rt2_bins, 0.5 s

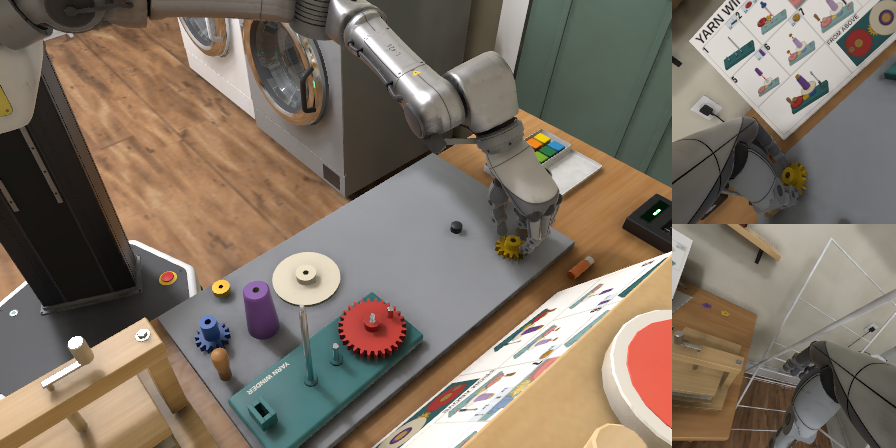R 562 7 291, 0 0 -100, 100 0 0, 104, tips 9 -10 133, 25 112 135, 7 113 135, -11 113 131. L 478 798 40, -3 9 -100, -94 -34 0, 16, tips 15 -27 135, 16 -72 136, 7 -47 80, -11 -43 71. Camera 961 406 651, -68 17 -71, 27 96 -3

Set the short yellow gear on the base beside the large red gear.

0 128 128 128 128 128 128 0 128 128 128 128 128 128 128 128 128 128 128 128 128 128 128 128 128 128 255 128 125 128 128 132 127 128 128 128 128 128 128
